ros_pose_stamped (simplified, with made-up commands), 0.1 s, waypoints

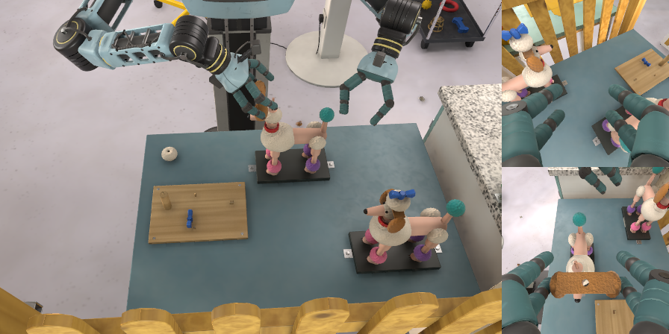R 412 52 318, -1 69 -72, 100 1 0, 74, tips 19 -45 131, 19 45 131, -19 48 131, -19 -48 131. L 473 261 310, 63 -36 -69, -50 -87 0, 54, tips 19 35 131, 19 -35 131, -19 -35 131, -19 35 131. Base. Camera 1073 -6 981, -57 2 -82, 4 100 0
right_pose: {position: {x: 0.4123, y: 0.0522, z: 0.3177}, orientation: {x: -0.651, y: -0.661, z: -0.263, w: 0.265}}
right_gripper: {position: 0.0737}
right_thumb: {thumb_x: 0.0186, thumb_y: -0.0452, thumb_z: 0.1308}
right_index: {index_x: 0.0186, index_y: 0.0447, index_z: 0.1308}
right_middle: {middle_x: -0.0186, middle_y: 0.0480, middle_z: 0.1310}
right_ring: {ring_x: -0.0186, ring_y: -0.0480, ring_z: 0.1308}
left_pose: {position: {x: 0.4726, y: 0.2609, z: 0.3103}, orientation: {x: 0.888, y: -0.238, z: 0.380, w: 0.100}}
left_gripper: {position: 0.0536}
left_thumb: {thumb_x: 0.0186, thumb_y: 0.0349, thumb_z: 0.1312}
left_index: {index_x: 0.0186, index_y: -0.0349, index_z: 0.1311}
left_middle: {middle_x: -0.0186, middle_y: -0.0347, middle_z: 0.1312}
left_ring: {ring_x: -0.0186, ring_y: 0.0348, ring_z: 0.1311}
base: {forward: 0.0000, left: 0.0000, turn_left: 0.000}

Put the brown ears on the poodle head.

right_pose: {position: {x: 0.3982, y: 0.0838, z: 0.3065}, orientation: {x: -0.650, y: -0.660, z: -0.265, w: 0.268}}
right_gripper: {position: 0.0742}
right_thumb: {thumb_x: 0.0186, thumb_y: -0.0455, thumb_z: 0.1306}
right_index: {index_x: 0.0186, index_y: 0.0450, index_z: 0.1308}
right_middle: {middle_x: -0.0186, middle_y: 0.0235, middle_z: 0.1295}
right_ring: {ring_x: -0.0186, ring_y: -0.0236, ring_z: 0.1294}
left_pose: {position: {x: 0.4727, y: 0.2607, z: 0.3101}, orientation: {x: 0.888, y: -0.239, z: 0.381, w: 0.098}}
left_gripper: {position: 0.0541}
left_thumb: {thumb_x: 0.0186, thumb_y: 0.0351, thumb_z: 0.1312}
left_index: {index_x: 0.0186, index_y: -0.0352, index_z: 0.1312}
left_middle: {middle_x: -0.0186, middle_y: -0.0350, middle_z: 0.1316}
left_ring: {ring_x: -0.0186, ring_y: 0.0351, ring_z: 0.1315}
base: {forward: -0.0001, left: -0.0001, turn_left: 0.000}
